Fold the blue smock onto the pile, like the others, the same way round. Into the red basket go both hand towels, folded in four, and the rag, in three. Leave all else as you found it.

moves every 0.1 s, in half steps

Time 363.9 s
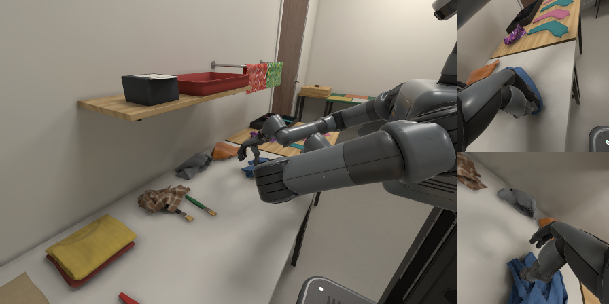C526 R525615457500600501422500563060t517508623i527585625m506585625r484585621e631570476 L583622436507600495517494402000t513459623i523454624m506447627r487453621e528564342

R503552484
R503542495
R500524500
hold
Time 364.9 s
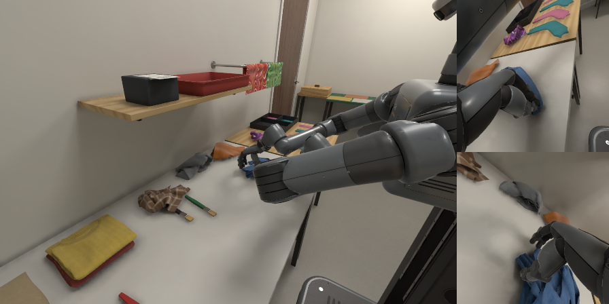C526 R525622456500600500423500564060t517508623i527585625m506585625r484585621e630572474 L583622436507600495517494402000t513459623i523454624m506447627r487453621e528565342

Re491466518
R500502496504504497500e482474509
R498508490511508492500
R497514487516510490500
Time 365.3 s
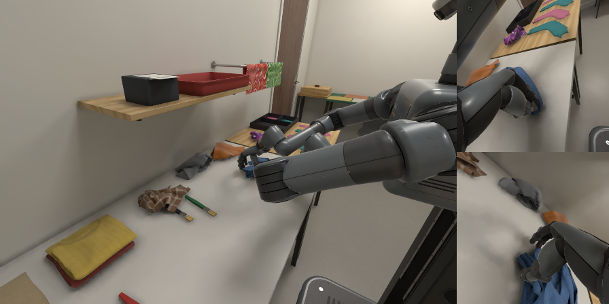C526 R525623455504600506426499567060t517508623i527585625m506585625r484585621e626568475 L583622436507600495517494402000t513459623i523454624m506447627r487453621e528564342

R496520489515508492500 L498500499
R498524495510506494500
R501526498
R503520499
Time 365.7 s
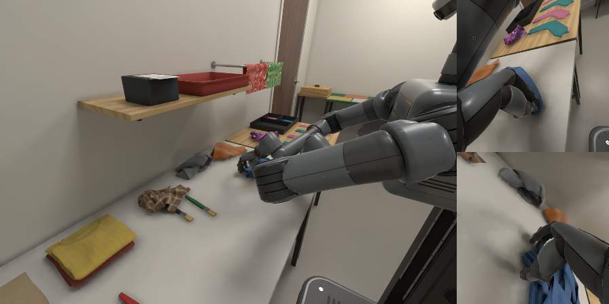C526 R525629454508599511429498570060t517508623i527585625m506585625r484585621e621570472 L583622436507600495517494402000t513459623i523454624m506447627r487453621e528564342

hold
R500502500
hold
hold
hold
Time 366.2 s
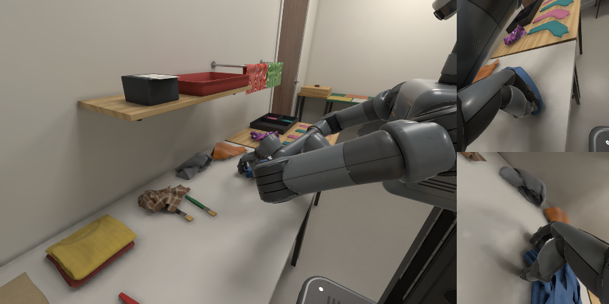C526 R525629454508599511428498570060t517508623i527585625m506585625r484585621e622571471 L583622436507600495517494402000t513459623i523454624m506447627r487453621e528564342

R500500500e496492504
R500502500
R500504500
R500504500e496492503
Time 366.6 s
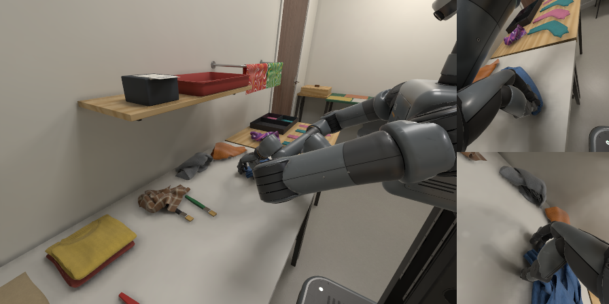C526 R525630454508599511428498570060t517508623i527585625m506585625r484585621e621570472 L583622436507600495517494402000t513459623i523454624m506447627r487453621e528564342

R500504500
R501502503502500501500e496488504
R503504499
hold
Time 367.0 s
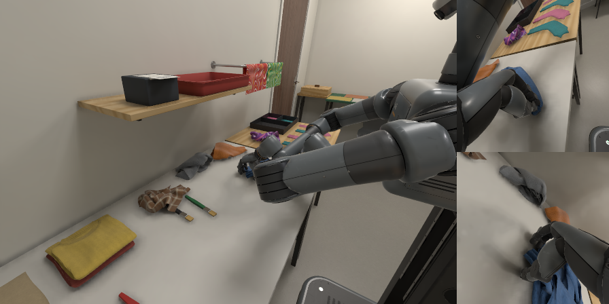C526 R525630454507599512428497570060t517509623i527585625m506585625r484585621e620568473 L583622436507600495517494402000t513459623i523454624m506447627r487453621e528564342

hold
R500502500
hold
Rt500502500i500499500m500499500r500499500
Rt500507500i500495500m500495500r500495500
hold
Ri500495500m500495500r500495500
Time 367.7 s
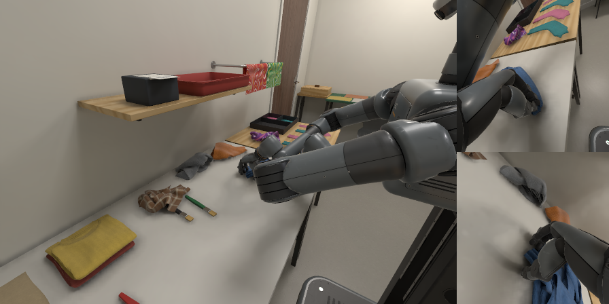C526 R525630454508599512428497570052t516513623i527581625m506581625r484581621e620568473 L583622436507600495517494402000t513459623i523454624m506447627r487453621e528564342

Rt500505500i500495500m500495500r500495500
Ri500495500m500495500r500495500
Rt500504500i500495500m500495500r500495500
Rt501504500i500495500m500495500r500495500
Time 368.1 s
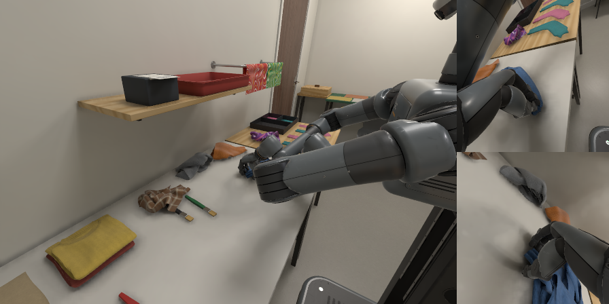C526 R525630454508599512428497570043t516515623i526575625m506575625r485575621e620568473 L583622436507600495517494402000t513459623i523454624m506447627r487453621e528564342

Rt501504500i500495500m500495500r500495500
R499504502t501505500i500495500m500495500r500495500
Ri500495500m500495500r500495500
Rt500505500i500495500m500495500r500495500
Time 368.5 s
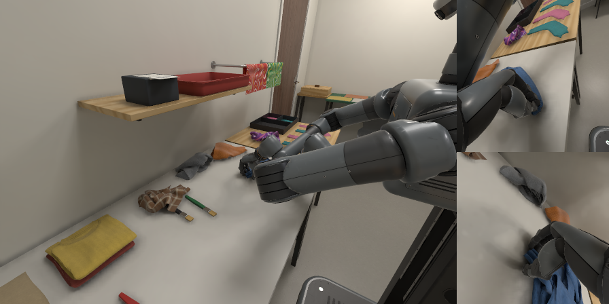C526 R525630454507599512428497570035t516518624i526569625m506568625r485569621e620568473 L583622436507600495517494402000t513459623i523454624m506447627r487453621e528564342

Rt500505500i500495500m500494500r500495500
R500504500t500505500i500495500m500494500r500495500
Rt501506500i500495500m500494500r500495500
Rt501506500i499495500m500494500r500495500
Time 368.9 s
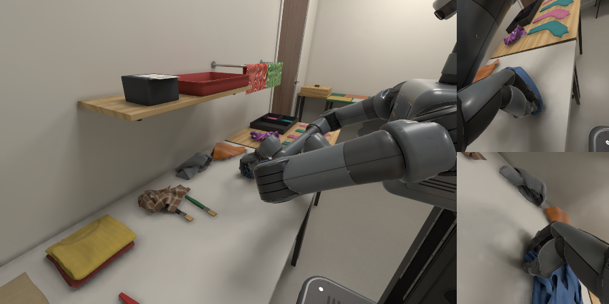C526 R525630454507599512428497570024t516522624i525564625m506561625r486563621e620568473 L583622436507600495517494402000t513459623i523454624m506447627r487453621e528564342

Rt501506500i499494500m500494500r500495500
Rt501506500i499494500m500494500r500495500
Rt500506500i499494500m500494500r500495500
Rt500506500i499493500m500494500r500495500
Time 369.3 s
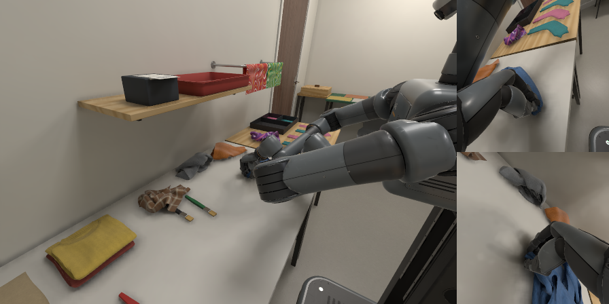C526 R525630454507599512429496570011t517529624i525559626m506554625r487557621e620568473 L583622436507600495517494402000t513459623i523454624m506447627r487453621e528564342

Rt500506500i499492499m500494499r500495500
Rt500506500i499491499m500494499r500495500
Rt500506500i499492499r500495500
Rt500507499r500494500
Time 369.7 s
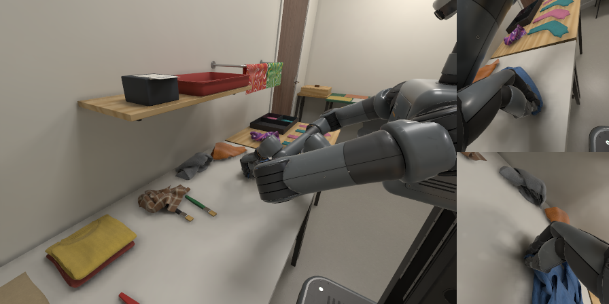C526 R525630454507599512428496570002t516533624i524552625m506551626r487551621e620568473 L583622436507600495517494402000t513459623i523454624m506447627r487453621e528564342

Rt500505499i500496499m500498499
Rt502521493i499487495m500492496
R502504501t505535484i498479490m500487493
Rt507544476i498474486m500484491
hold
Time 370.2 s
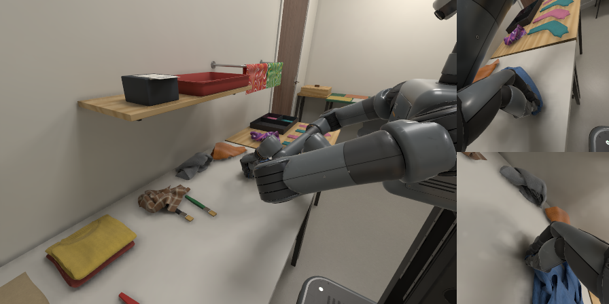C526 R525630454507599512428497570000t515535624i524550625m506551626r487548621e620568473 L583622436507600495517494402000t513459623i523454624m506447627r487453621e528564342

Rt507542477
Rt508542477
R502504501i498475487
Re496492504
hold
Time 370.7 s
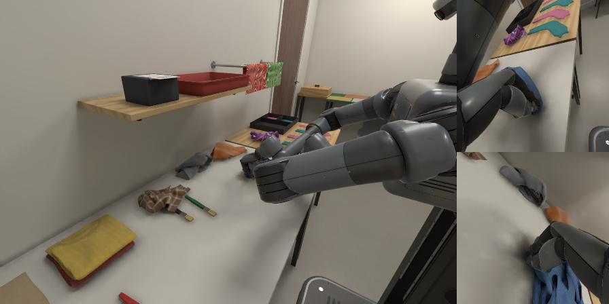C526 R525630454507599512429497570000t515535624i524549624m506551626r487548621e620567473 L583622436507600495517494402000t513459623i523454624m506447627r487453621e528564342

R499504502t508543477
hold
hold
Ri498475486
hold
R502506501
hold
R502504501
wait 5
R502506501
hold
hold
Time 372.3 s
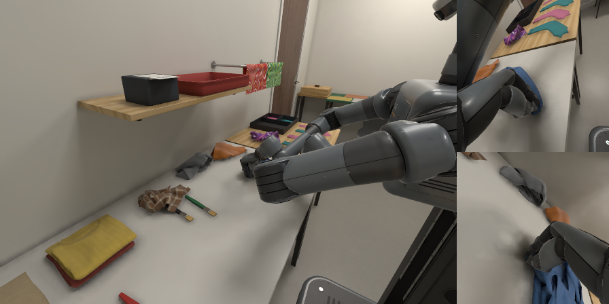C526 R525630454507599512428497570000t514536624i524549624m506552626r487548621e620567473 L583622436507600495517494402000t513459623i523454624m506447627r487453621e528565342

R502504501
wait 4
R502492501
R501478503
R502458505
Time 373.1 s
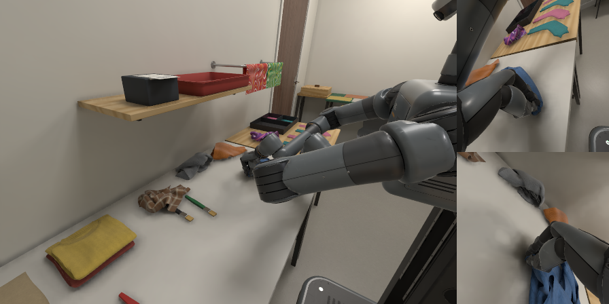C526 R525627455507599512428497570000t514536624i524549625m506552626r487548621e620566474 L583622436507600495517494402000t513459623i523454624m506447627r487453621e528565342

R506446505t507537482i498478489m500485492
R507442508t506531487i499482492m500487494
R508442511t505523492i499487494m500489495e509470518
R510444512497494501500m500490495
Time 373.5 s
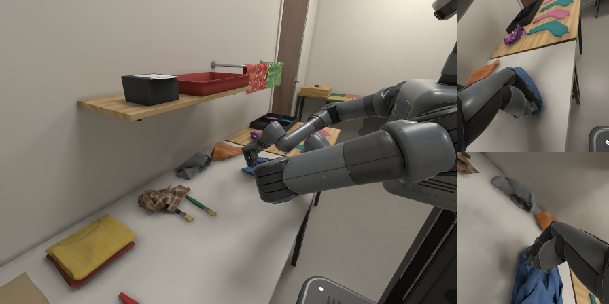C526 R527615457507599512428497569000t514534624i524548624m506551627r487548621e622561477 L583622436507600495517494402000t513459623i523454624m506447627r487453621e528564342

R513444513496490500500
R518446518495488502500
R519448520495488502500
R522452522495486502500
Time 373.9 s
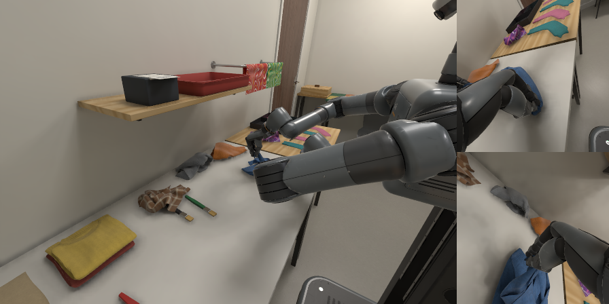C526 R531603460505600509422498563000t514534624i524547624m506551626r487548621e629555482 L583622436507600495517494402000t513459623i523454624m506447627r487453621e528564342

R523452525495486502500
R527454527495488502500
R528456529493488501500e551460518
R530458530495488502500e555458516
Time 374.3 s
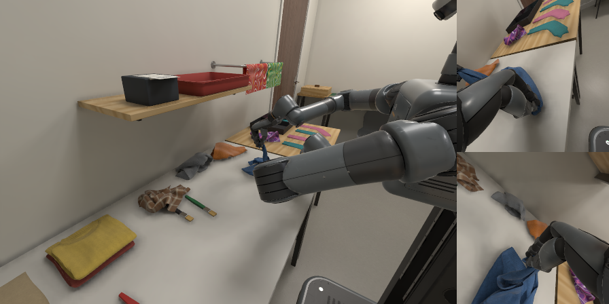C526 R537594466502600505416500555000t514534624i524547624m506551626r487548621e640548486 L583622436507600495517494402000t513459623i523454624m506447627r487453621e528564342

R530460530495488502500e556458512
R533464532495488502500
R532468534495490502500
R526474528496492500500
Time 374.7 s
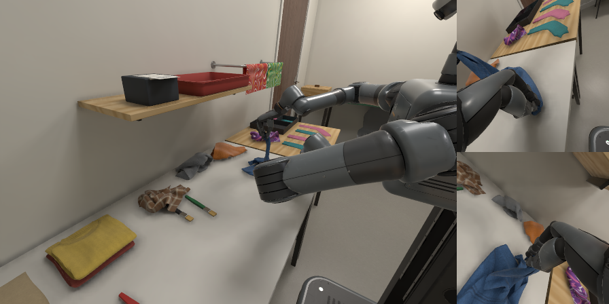C526 R543586473500600501412500548000t514534624i524547624m506551626r487548621e652539488 L583622436507600495517494402000t513459623i523454624m506447627r487453621e528564342

R519480520497494501500
R511490510
hold
hold
